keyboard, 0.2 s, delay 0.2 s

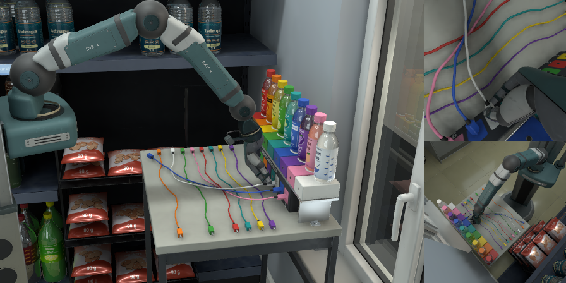R 174 710 1377, 53 68 -50, -13 65 75, 1, tips 16 36 124, 16 59 125, 7 45 63. Base. Camera 752, 1 39 92, 100 -1 0

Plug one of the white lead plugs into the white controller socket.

> x1 thumb 0 3 -2 index 1 -4 -2
